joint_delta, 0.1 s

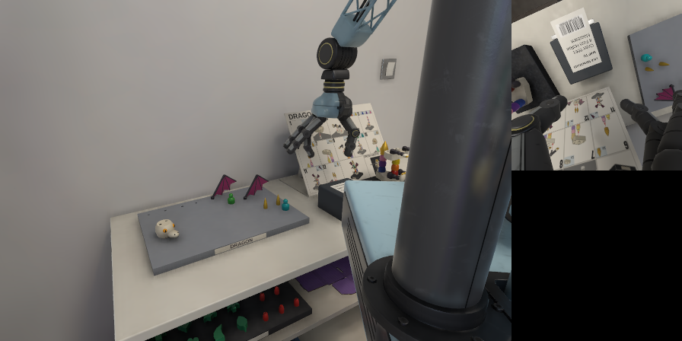R joints 4 33 31 111 -22 42 -65, 631 222 167, -1 4 -100, -24 97 4, 94, tips 0 -65 176, 30 124 157, 0 53 178, -30 124 157. Torso joints 516. Camera -233 291 409, 93 17 -34, 17 -98 -4

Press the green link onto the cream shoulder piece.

R433512478496512476608482t500509500i500500500m500489500r500500500
